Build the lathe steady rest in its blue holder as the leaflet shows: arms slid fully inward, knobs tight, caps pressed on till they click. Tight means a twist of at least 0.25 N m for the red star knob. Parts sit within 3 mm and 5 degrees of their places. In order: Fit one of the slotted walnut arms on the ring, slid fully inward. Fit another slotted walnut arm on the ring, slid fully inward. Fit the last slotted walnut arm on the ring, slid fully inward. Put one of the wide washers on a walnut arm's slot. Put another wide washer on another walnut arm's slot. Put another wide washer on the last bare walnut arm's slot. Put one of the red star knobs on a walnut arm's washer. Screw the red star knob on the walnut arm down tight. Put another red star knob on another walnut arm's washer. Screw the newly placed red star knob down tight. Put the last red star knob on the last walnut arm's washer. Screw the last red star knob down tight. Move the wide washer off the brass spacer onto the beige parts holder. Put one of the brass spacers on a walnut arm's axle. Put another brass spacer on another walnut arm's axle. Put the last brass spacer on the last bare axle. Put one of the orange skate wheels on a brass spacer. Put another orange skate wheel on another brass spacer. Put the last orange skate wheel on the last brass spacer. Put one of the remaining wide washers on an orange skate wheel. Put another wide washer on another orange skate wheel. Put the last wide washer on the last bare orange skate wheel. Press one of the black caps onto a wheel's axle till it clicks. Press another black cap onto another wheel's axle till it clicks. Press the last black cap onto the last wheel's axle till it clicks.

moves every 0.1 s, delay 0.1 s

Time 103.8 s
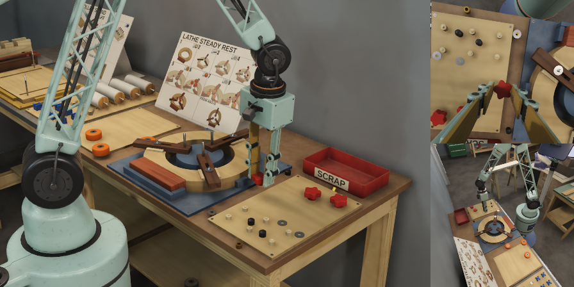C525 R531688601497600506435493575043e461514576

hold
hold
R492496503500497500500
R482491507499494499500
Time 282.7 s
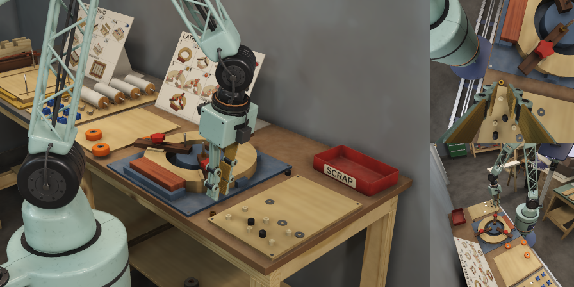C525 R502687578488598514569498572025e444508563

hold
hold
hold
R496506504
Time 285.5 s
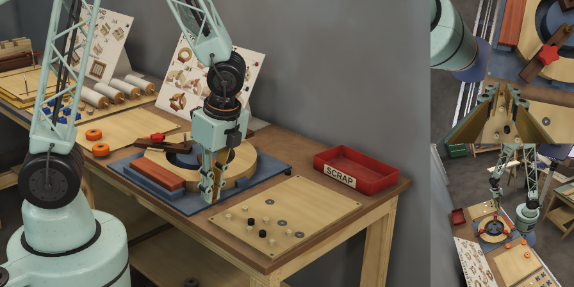C525 R497692582488599512571500571015e446508566

hold
R499491503
R498482509
R493476522
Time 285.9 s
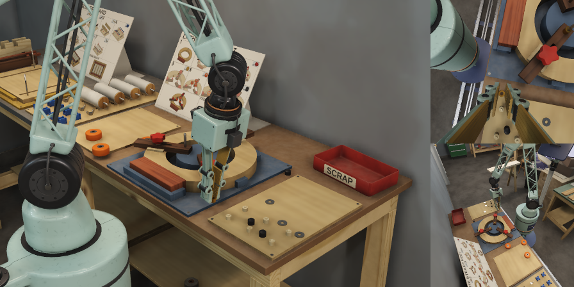C525 R497689583488598512571500570015e441507566

R491477534
R488479544
R486483549
R485486551
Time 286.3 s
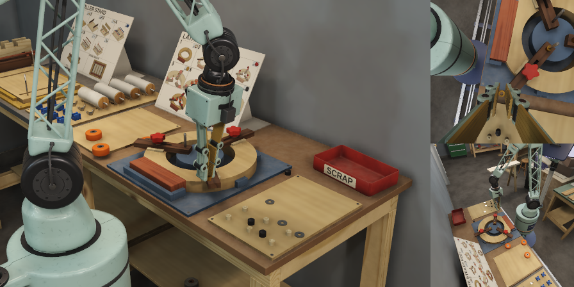C525 R493681596489599509571501570015e431505569

R485486550
R485486550
R485486550
R486487550
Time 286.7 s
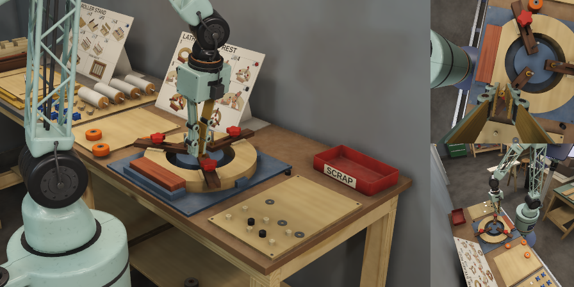C525 R487674617489599509571501571015e425504573

R486486550
R486487551
R485491550
R487503545
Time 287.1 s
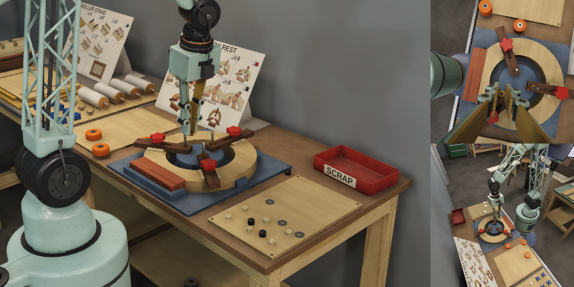C525 R481668639489599509571501571015e422504577

R490514537
R494519521
R498518507
R500511500
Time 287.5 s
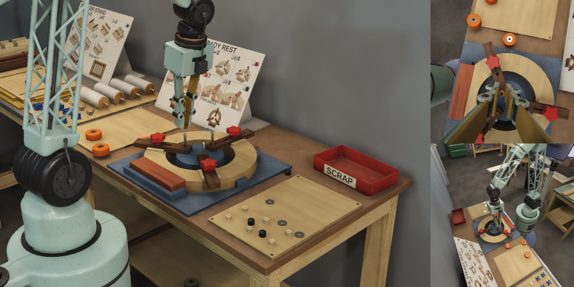C525 R476673655488599510571501571015e428506587

hold
hold
hold
R500504500
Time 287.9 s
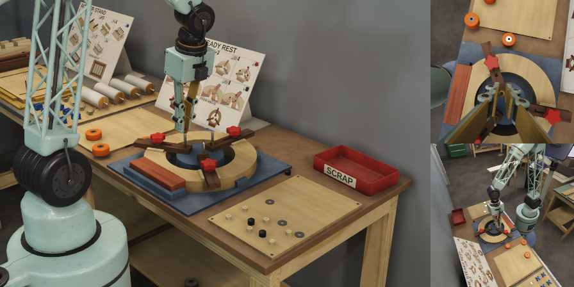C525 R476675655488598512571500570015e429506587

R500508500
hold
R500502500
hold
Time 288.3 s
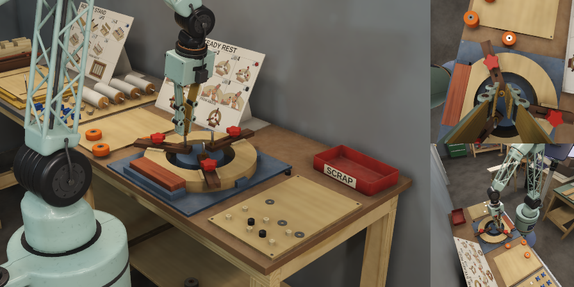C525 R476677655488598512571500571015e430507588

hold
R500506500
R500513500
R501519500
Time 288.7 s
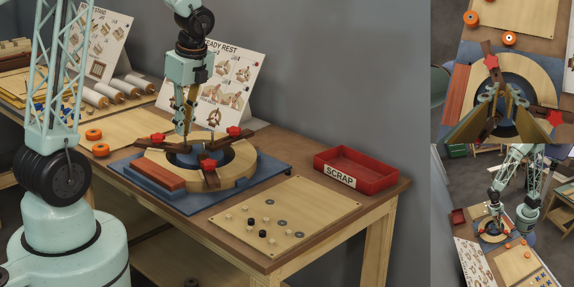C525 R476678655488598512571500571015e431507589

R501520500
R500516500
R500510500
R500504500
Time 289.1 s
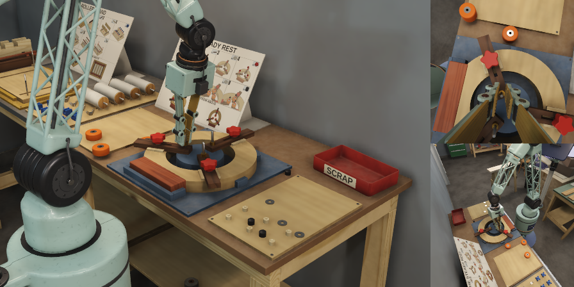C525 R476686655487598512571501571014e436509594

hold
hold
R500500500500500500510
hold
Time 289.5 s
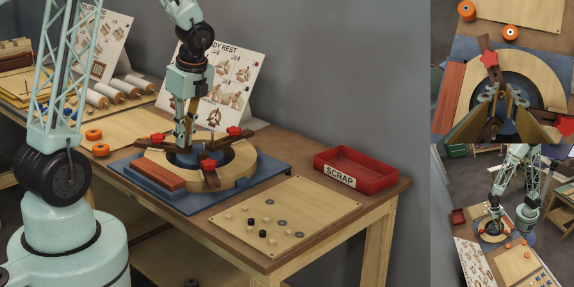C525 R476687655488598512571500570014e437509595

hold
hold
R500499500
R500491500
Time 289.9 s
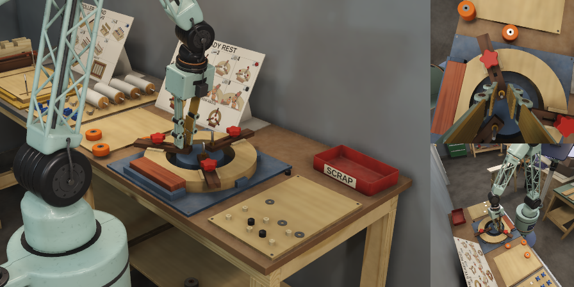C525 R476687655488598512571500570025e437509595

R500481500500500500540
R500468500499500500540
R497462503499501499540
R487470513497501498528
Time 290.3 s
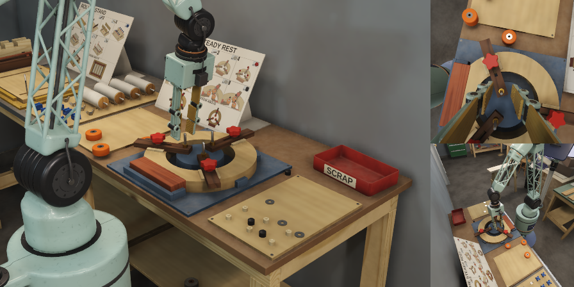C525 R476677655488599512571500570055e431507589

R476486524496502497500
R471504533495502497500
R468513533496501497500
R468520535497501498500
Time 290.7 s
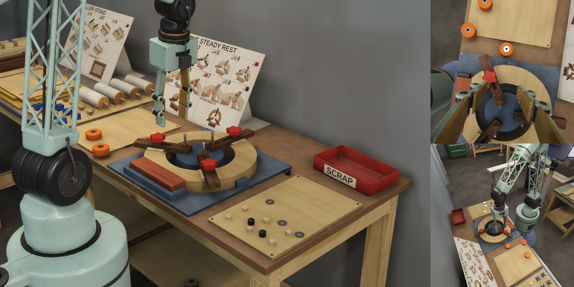C525 R464674667495600505573500568076e423507592

R467520533498501499500
R469521532499501499500
R472521528499501499500
R479518520500501499500
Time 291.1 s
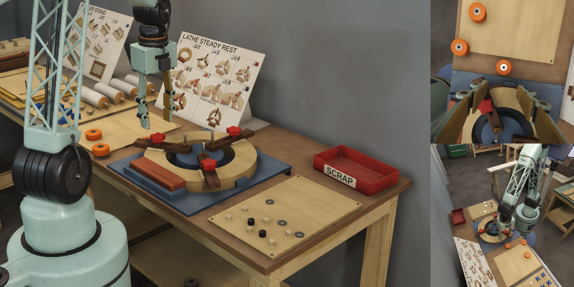C525 R451683681500600499574500567076e422510608

R488514512
R495508505501500501500
hold
hold
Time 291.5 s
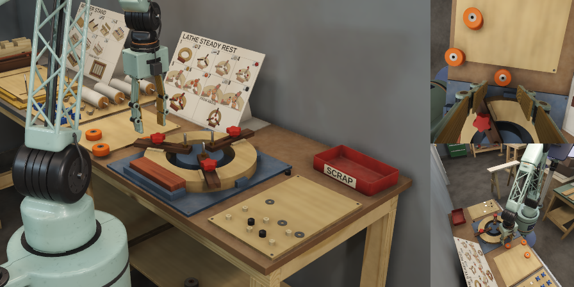C525 R448686684501600499575500567076e421512613

hold
R496507504
R493515507
R492522509501500500500
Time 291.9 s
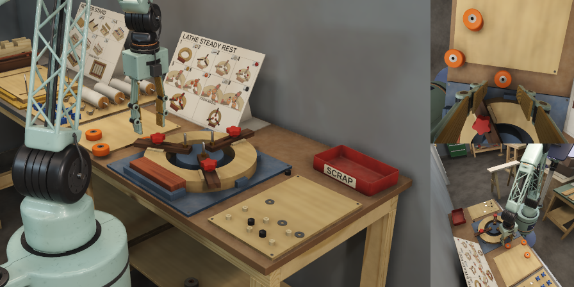C525 R447688685500600499575500566076e422512614

R493523506
R496521503
R499518501
R500514500
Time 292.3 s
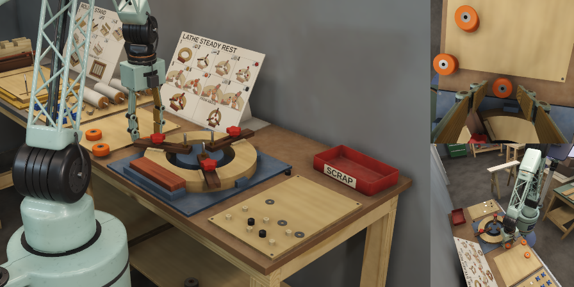C525 R445698687500600499575500566076e423516623

R500511500
R500506500
hold
hold
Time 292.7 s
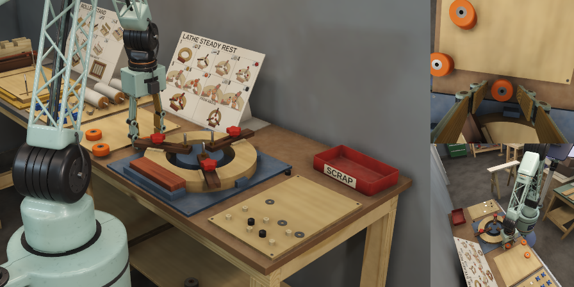C525 R445702687500600500575500567076e425518627

R500500499500500500468
hold
R500500500
hold
